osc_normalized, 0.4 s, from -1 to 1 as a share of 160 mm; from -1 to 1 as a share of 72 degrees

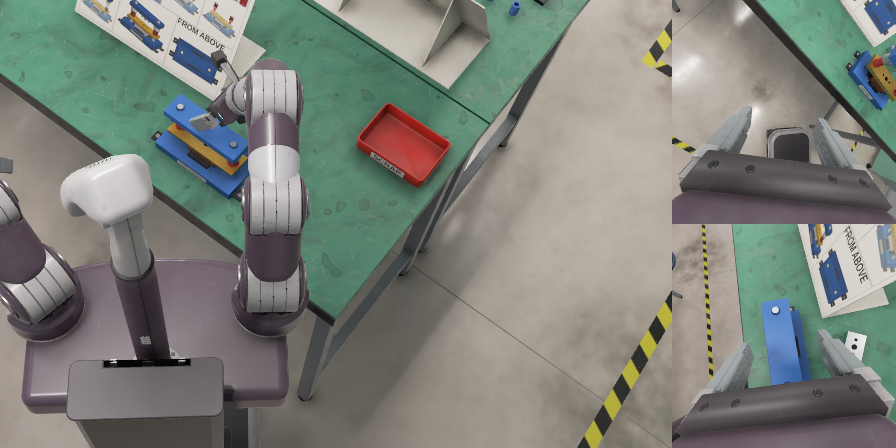R 526 -90 196, 36 43 -83, 77 -64 0, 91. L 400 350 180, 41 -31 -86, -18 -95 25, 86. Base. Camera -513 -107 1802, 43 -12 -89, -6 -99 11

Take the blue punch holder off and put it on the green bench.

[0.000, -0.004, -0.031, 0.000, 0.000, 0.000, -0.94, 0.339, -0.493, -0.049, 0.008, -0.101, -0.195, -0.74, 0.000, 0.000, 0.000]
